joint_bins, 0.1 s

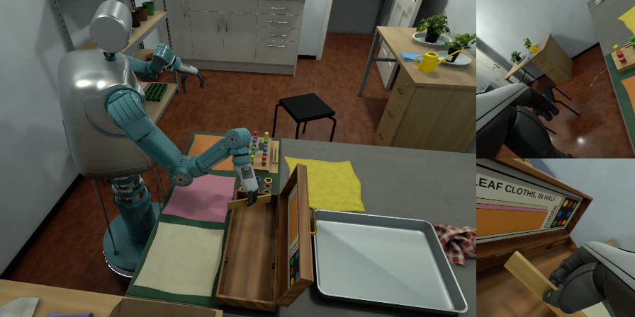R joints 30 7 31 114 -44 -114 43, 375 -521 135, 0 0 -100, -20 -98 0, 1, tips 15 40 124, 21 55 125, 5 55 125. L joints 50 37 -38 144 32 -114 58, 426 173 227, 9 0 -100, -100 4 -9, 70, tips 15 -4 125, 21 -89 126, 4 -89 125. Torso joints 271. Base. Camera 32 -1121 927, 34 68 -66, 90 -44 0

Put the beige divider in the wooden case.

129 133 138 122 129 130 130 0 128 128 128 128 128 128 128 128 128 128 128 128 128 128 128 128 186 128 128 128 128 128 128 128 128 128 128 128 128 128
